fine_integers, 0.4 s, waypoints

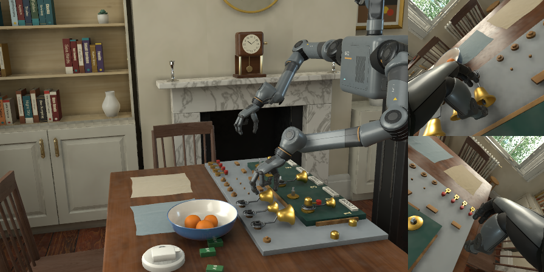R 506 -322 182, -1 0 -100, 100 5 -1, 54, tips 17 11 123, 27 82 125, 6 82 125, -13 40 67. L 573 197 79, -1 0 -100, -100 -4 1, 60, tips 17 -9 124, 27 -85 125, 6 -85 125, -13 -40 66. Base. Camera 1011 1602 654, -14 -96 -24, -99 15 -3
50638,-32250,18199,-21655,-22700,76,5427,1733,1136,12349,2675,8195,12459,560,8233,12453,-1311,4025,6661,57285,19680,7880,22626,-21725,-92,5998,1658,-858,12353,2702,-8484,12484,560,-8529,12466,-1313,-4046,6644,0,0,0

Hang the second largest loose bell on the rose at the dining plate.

50627,-32253,18199,-21654,-22699,76,5511,1727,1113,12348,2710,8211,12461,560,8226,12456,-1319,4037,6641,57328,19725,5314,22632,-21743,-62,6085,1667,-813,12352,2664,-8480,12481,560,-8558,12468,-1327,-4036,6616,-1,0,-1
